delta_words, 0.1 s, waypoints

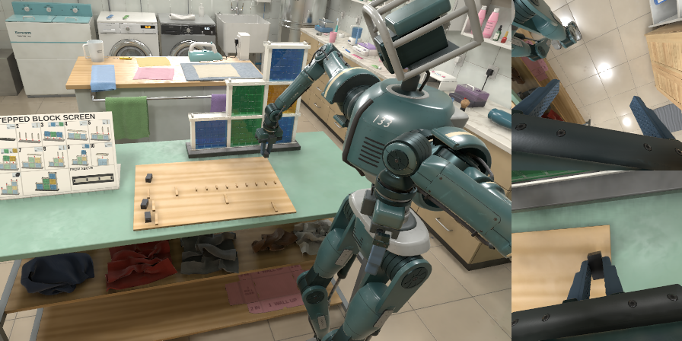R 101 787 1415, -7 98 16, 92 0 39, 19. L 268 482 517, 0 100 1, -35 1 -94, 110. Base. Camera 855, 4 53 85, 100 -7 0

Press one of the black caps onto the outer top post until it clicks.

R right 3 up 99 away 4 tipaway 0 close 18 L right 0 tipaway 0 B500500500
